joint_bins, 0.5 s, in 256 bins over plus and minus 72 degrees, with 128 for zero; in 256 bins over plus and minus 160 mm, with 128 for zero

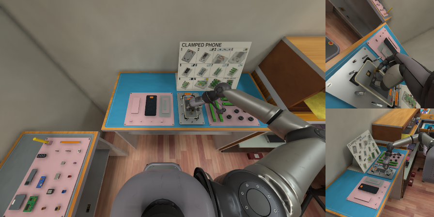R joints 81 69 84 104 -63 -56 -64, 438 -173 49, 0 0 -100, 9 100 0, 3, tips 15 26 90, 16 49 92, 5 36 60, -8 34 53. Torso joints 831. Base. Head 0 59. Camera 118 -2 603, 52 0 -86, 0 -100 0

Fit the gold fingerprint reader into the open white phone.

125 126 125 125 128 133 124 3 128 128 128 128 128 128 128 128 128 128 128 128 128 128 128 128 128 128
